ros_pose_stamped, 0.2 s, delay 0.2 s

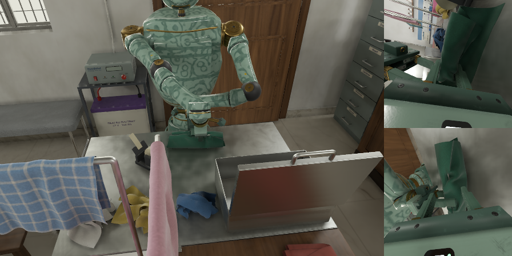R 482 61 90, -53 2 -85, 85 2 -53, 62. L 471 32 55, 97 1 -25, -25 0 -97, 36. Base. Camera 1381 25 769, -81 0 -59, 3 100 -3
right_pose: {position: {x: 0.4817, y: 0.0608, z: 0.0902}, orientation: {x: -0.676, y: -0.684, z: 0.185, w: 0.201}}
right_gripper: {position: 0.0623}
left_pose: {position: {x: 0.4713, y: 0.0316, z: 0.0548}, orientation: {x: -0.562, y: 0.556, z: -0.430, w: 0.436}}
left_gripper: {position: 0.0355}
base: {forward: 0.0000, left: 0.0000, turn_left: 0.000}

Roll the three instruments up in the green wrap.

right_pose: {position: {x: 0.4767, y: 0.0615, z: 0.0818}, orientation: {x: -0.676, y: -0.684, z: 0.185, w: 0.202}}
left_pose: {position: {x: 0.4714, y: 0.0315, z: 0.0553}, orientation: {x: -0.561, y: 0.556, z: -0.430, w: 0.437}}
left_gripper: {position: 0.0262}
